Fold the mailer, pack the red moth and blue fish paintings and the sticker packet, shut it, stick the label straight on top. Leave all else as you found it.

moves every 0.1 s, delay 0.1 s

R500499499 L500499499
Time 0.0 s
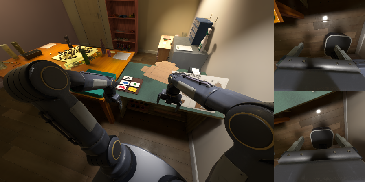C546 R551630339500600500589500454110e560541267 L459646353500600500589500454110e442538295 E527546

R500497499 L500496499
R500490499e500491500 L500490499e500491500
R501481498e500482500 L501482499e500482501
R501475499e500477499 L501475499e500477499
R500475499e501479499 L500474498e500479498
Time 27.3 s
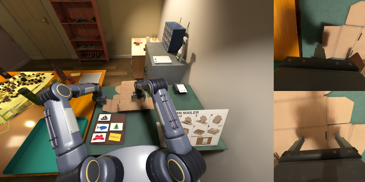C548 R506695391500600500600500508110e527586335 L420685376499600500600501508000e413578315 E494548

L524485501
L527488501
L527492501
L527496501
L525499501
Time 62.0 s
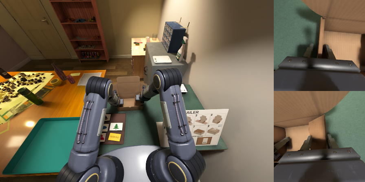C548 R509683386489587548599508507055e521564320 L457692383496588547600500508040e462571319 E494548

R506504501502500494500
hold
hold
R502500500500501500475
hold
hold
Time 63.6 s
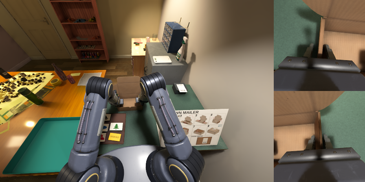C548 R512690388496586550600501507031e518569323 L457693383496588547600500508040e462571320 E494548

R506514500
hold
hold
hold
hold
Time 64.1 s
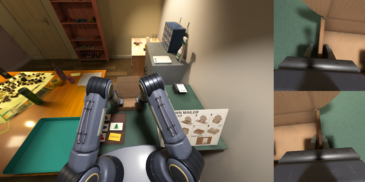C548 R512691388497587549600500506015e517571324 L457692384496588547600500508040e462571320 E494548

hold
hold
hold
hold
hold
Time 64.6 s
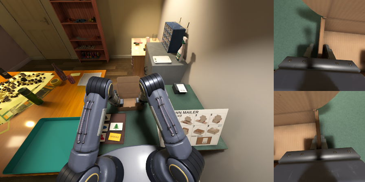C548 R513691388497587549600500507009e517571324 L457692384496588547600500508040e462571320 E494548

R501510500501500500497
R501511500
R501512500
R501514500
R501516500
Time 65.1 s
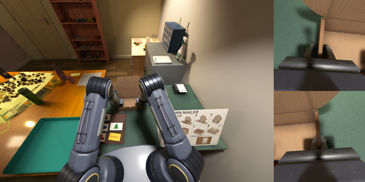C548 R513691388497587549600500507008e517571324 L457692384496588547600500508040e462571320 E494548

R501518500
hold
hold
R501519500501500500504
R501520500
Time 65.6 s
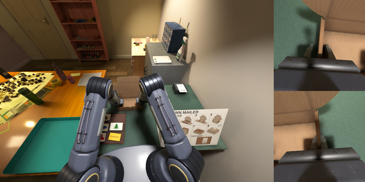C548 R513691388497587549600500507008e517571324 L457692384496588547600500508040e462572321 E494548

hold
hold
hold
hold
hold
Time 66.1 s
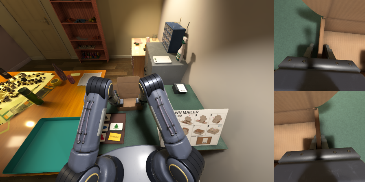C548 R513693388497588547600500507012e517572324 L457692384496588547600500508040e462571320 E494548

hold
hold
R502508502504500500528 L500480497499500500500
R502502502 L499455494497500500500
R501501502 L497443486496500500500
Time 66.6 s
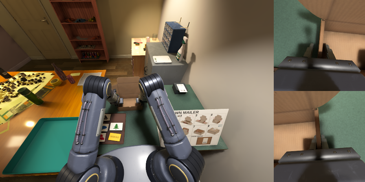C548 R513692387497588547600499507012e517571323 L456686382496589545600500508040e461569318 E494548

R500499501 L493450473493501500540
R500482500503496501500 L487470458490501499540
R499462499503492502500 L481489445488501499540
R500449498503489503500 L478498438487501499540
R502451497502487503500 L478501437487500499540
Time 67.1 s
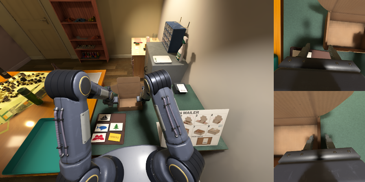C548 R513681387492586550599501515040e522564320 L450669362498595530600500506072e451549301 E494548

R507456498503482504500 L478502437487500500531
R511462499504477504505 L479502438487501500500
R516466501505474505500 L479502438487501499500
R517471501504474505500e585507494 L479501439487501499500
R519472501505473505500e576514491 L478501438486501499500
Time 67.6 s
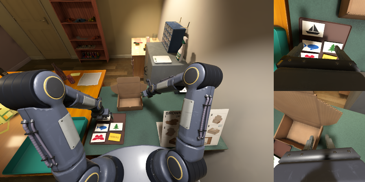C548 R519658386464581546583506556045e567553313 L436670325500600504600500505110e436541288 E494548

R517473501505473506500e564519490 L479504441487501499500
R514475503505474506500e551522493 L482517451490500500500
R510477505504474505500e537524500 L487528465493500500500
R505480511504473505500e525527509 L493522481495500500500
R499483515505473505500 L498508494
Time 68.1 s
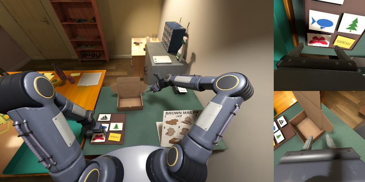C548 R525646389440574530550505587045e589561310 L428679303501599488600500504110e430543289 E494548

R492485518505474505500
R489487522504474505500
R487488524504474505500
R488490522504476505500
R493493513503485503500
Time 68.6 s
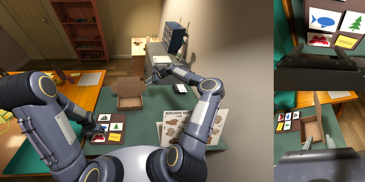C548 R521639400425566502502500600045e588580324 L428679303501599487600500505110e430545291 E494548

hold
hold
R500499499500500500500
hold
R499500499
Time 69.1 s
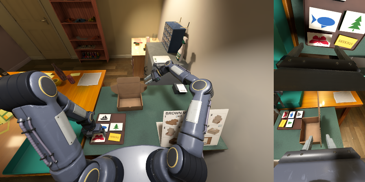C548 R520638403424565496493498600045e583586330 L428679303501599487600500505110e430545291 E494548

hold
hold
R500499498
L499501498
R500499498
L500500499
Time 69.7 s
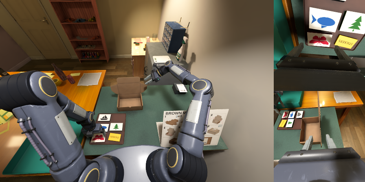C548 R520638402424565496493499600045e583586330 L428680302501599487600500505110e430545292 E494548

hold
hold
L500516499
L499530500499500500500
L499531500
L500522499
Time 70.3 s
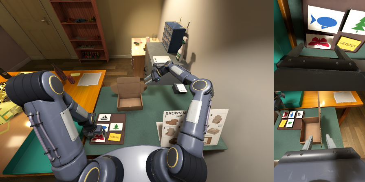C548 R520638402424565496493498600045e583586330 L428686303500599486600500504110e430550299 E494548

L500510498
L500503499
hold
hold
L500499499500500500497
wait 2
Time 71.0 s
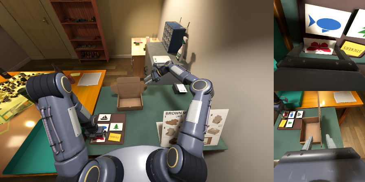C548 R520638402424565496493499600045e583586330 L428692302501599486600500504110e429556305 E494548

L500500499500500500496
hold
L500500500500500500497
hold
L500499499500500500497
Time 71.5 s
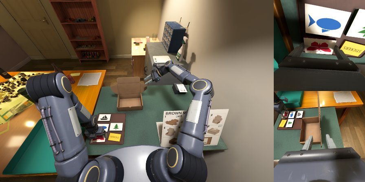C548 R520638402424565496493499600045e583586330 L428692303501599486600500504103e429556305 E494548

hold
hold
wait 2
L502477503
L507456508
L519462521
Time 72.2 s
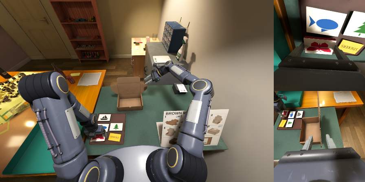C548 R520638402424565496493499600045e584586329 L429685304501599486600500505102e430552301 E494548

L529480536
L535490545500500500500
L537493545500499500500
L537494544
L536494545
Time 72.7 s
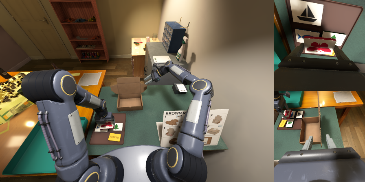C548 R520638402424565496493499600045e583586330 L445676324500599486600501505102e441547297 E494548

L536493545
L536493545
L535494544501499500500
L535494544
L535493544
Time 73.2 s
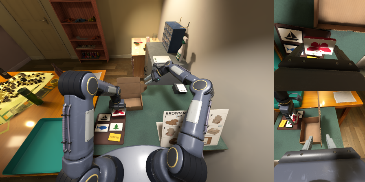C548 R520638402424565496493499600045e583586329 L465673349500599486600501506102e453554306 E494548

L536493545
L535494544
L535496544
L529508536501499499500
L521519527
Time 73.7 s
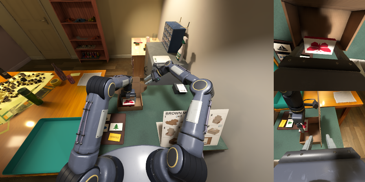C548 R520638402424565496493499600045e583586329 L485671373500599486600501506102e465568316 E494548

L510516515
L502505504
hold
hold
hold
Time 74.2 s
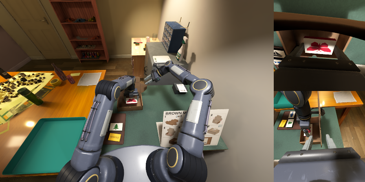C548 R520638402424565496493498600045e583586329 L489676378501599486600500507102e468578321 E494548

hold
L498498499
hold
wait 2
L499522499
L499543499
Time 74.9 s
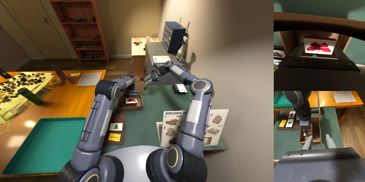C548 R520638402424565496493498600045e583586329 L489679379501599487600500507102e469580322 E494548

L499542499
L499526500500500500500
L499511499
L499503498500500500508
hold
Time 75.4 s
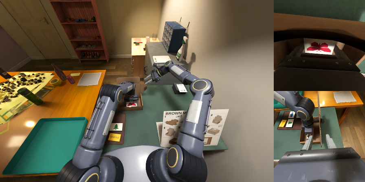C548 R520638402424565496493499600045e583586329 L489692378501599486600500507102e469588325 E494548

hold
hold
hold
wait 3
L499475498501505500500
L498452496501511499500
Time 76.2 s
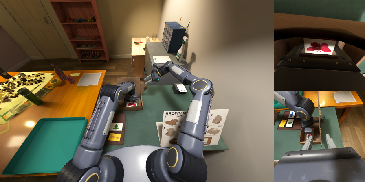C548 R520638402424565496493499600045e583586329 L489692378501599486600500507110e469588325 E494548

L493445490501516498500
L484456482501520499497
L473472473502525499500
L464489465502528498500
L459498461501529498496
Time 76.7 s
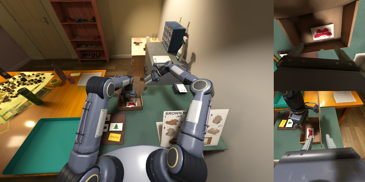C548 R520638402424565496493499600045e583586329 L480670369498599490595498470110e458563314 E494548

L458499460501529498500e470474481
L459499460502529498497
L460499461502529499500
L459500461501530499497
L459500461501530498500
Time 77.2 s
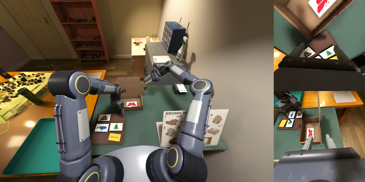C548 R520638402424565496493499600045e583586329 L460670351497600494569498428103e445553305 E494548

L460500462502528498497
L459499460502529498500
L461499461501529499497
L462503464501528499500
L471519472501521499497
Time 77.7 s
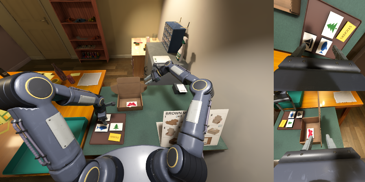C548 R520638402424565496493499600045e583586330 L438670330499600499520499402094e426545290 E494548

L482533482501513499500
L492525491500506500497
L498509497
L500500499500500500497
hold
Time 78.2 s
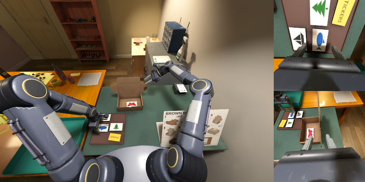C548 R520638402424565496493499600045e583586330 L430680322500600500498500400088e420549292 E494548

L500499499500500500497
hold
L500501499500500500497
L500514499
L501530499500499500497
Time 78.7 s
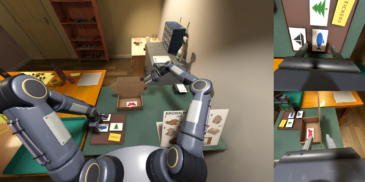C548 R520638402424565496493498600045e583586330 L430681322500600500498500400079e420551295 E494548

L501532499
L500525499
L500513499
L500504499
hold
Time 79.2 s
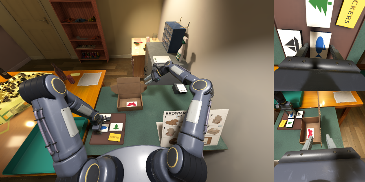C548 R520638402424565496493499600045e583586329 L430694322500600500498500400076e423559305 E494548

hold
L500499499501500500497
L500499499501500500496
hold
hold
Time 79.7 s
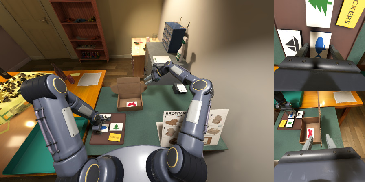C548 R520638402424565496493499600045e583586330 L430694322500600500498500400076e423558305 E494548

hold
L500500499500500500497
hold
L500499500500500500497
L500499500
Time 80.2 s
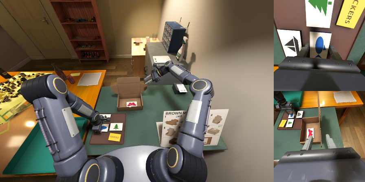C548 R520638402424565496493499600045e583586330 L430694322500600500498500400066e423558305 E494548

L500500499500500500497
hold
L500499499500500500497
L500499499
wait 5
L501500499
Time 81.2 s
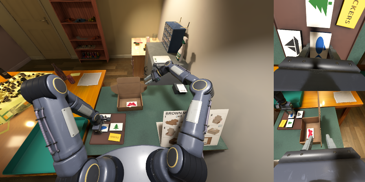C548 R520638402424565496493499600045e583586330 L430694322500600500498500400062e423558305 E494548

hold
hold
L502475501
L506454505500499500500
L519457518
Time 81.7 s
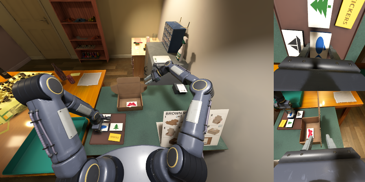C548 R520638402424565496493499600045e584586329 L431687322500600500499500400062e422556302 E494548

L532475531500499500500
L539486539500498500500
L540491540
L541493540500498500500
L541493539
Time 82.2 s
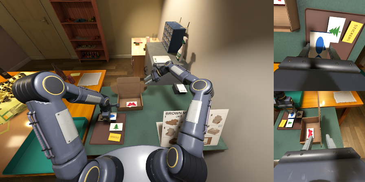C548 R520638402424565496493499600045e583586330 L451676343500600500502500400062e431553302 E494548

L541492540500499500500
L540492540500498500500e527515520
L539493539
L540493540501499500500
L540492540501498499500
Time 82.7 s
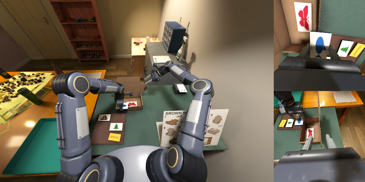C548 R520638402424565496493498600045e583586329 L471672363499600499504499400062e442559311 E494548

L539495538
L534507533501499500500
L524519524501499500500
L512515513
hold
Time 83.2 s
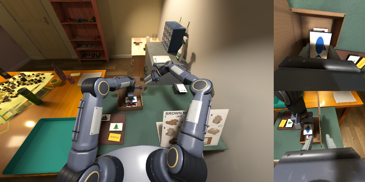C548 R520638402424565496493499600045e583586329 L489676380500600499507499400062e457575322 E494548

hold
hold
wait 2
L498499499
hold
hold
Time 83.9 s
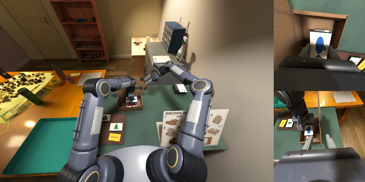C548 R520638402424565496493499600045e583586329 L489676380500600500507500400062e457575322 E494548

L499499499
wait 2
L499518499
L499536499
L499535499
L499521500
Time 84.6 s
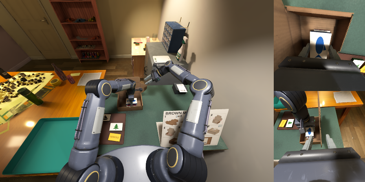C548 R520638402424565496493499600045e583586329 L489686380500600500507500400062e458581325 E494548

L499509499
L500502499500500500509
hold
hold
hold
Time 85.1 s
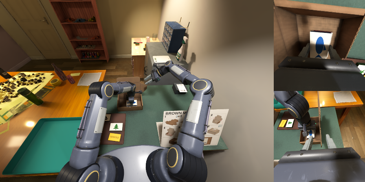C548 R520638402424565496493498600045e583586329 L489690380500600500507500400062e458583326 E494548

hold
hold
hold
hold
L499474497500495500500
L498450492499489501500
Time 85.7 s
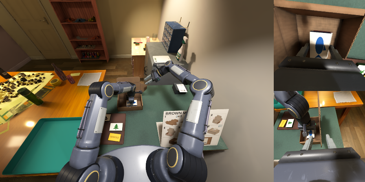C548 R520638402424565496493499600045e583586329 L489686380500600500510500400071e458580324 E494548

L493450478499482501500
L486464463498477502532
L480481452498475502500
L477493445498473502500
L476499442497473502500
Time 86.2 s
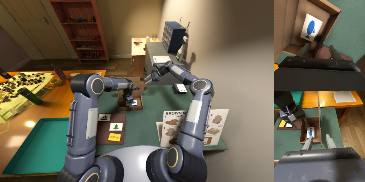C548 R520638402424565496493499600045e583586329 L481670360497600497549498413075e454559311 E494548

L476500441497473502500
L477500442498473502500
L477500443498474502500
L477499443497474502500e499481475
L477499442497473502500e499483475
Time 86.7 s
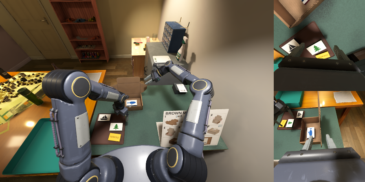C548 R520638402424565496493499600045e583586330 L470670332497600492583498444103e451548299 E494548

L478500443497474503500e496485476
L478503445497475503500e495489481
L483518457498480502500e502502503
L489532473499487501500e510515525
L494526485
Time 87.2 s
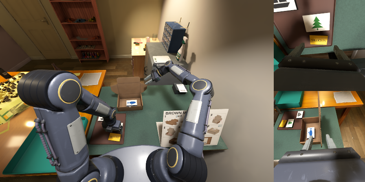C548 R520638402424565496493498600045e583586330 L459675306498599487599500485103e451541290 E494548

hold
L500500499500500500500
hold
L499502499
L499517499
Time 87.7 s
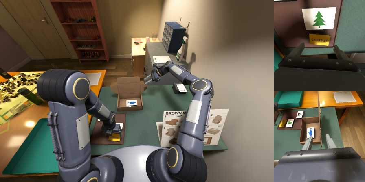C548 R520638402424565496493498600045e583586330 L458680304498599486599500488103e453545295 E494548

L500532499
L500533499
L500523499
L499511499
hold
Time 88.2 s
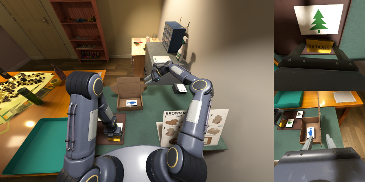C548 R520638402424565496493499600045e583586329 L458693303498599486599501488103e457556308 E494548

hold
L500500499500500500497
L500500499500500500496
hold
hold
hold
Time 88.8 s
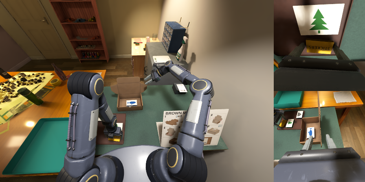C548 R520638402424565496493499600045e583586330 L458693304498599486599500488099e457557309 E494548

L500499499500500500497
hold
L499500499501500499497
L499500499
L499500499500500500497
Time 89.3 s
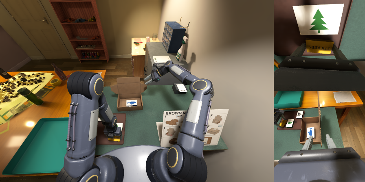C548 R520638402424565496493499600045e583586330 L458693304498599486599500488093e457557309 E494548

L500499499
L500499499500500500497
hold
hold
hold
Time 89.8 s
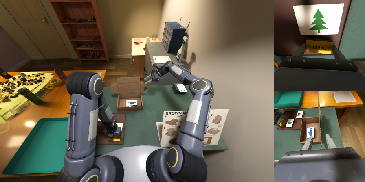C548 R520638402424565496493499600045e583586330 L458693303498599486599500488088e457557309 E494548

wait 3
L500500500
hold
hold
L500500499
hold
L500496499
L500477501500499500500
L502458506500498500500
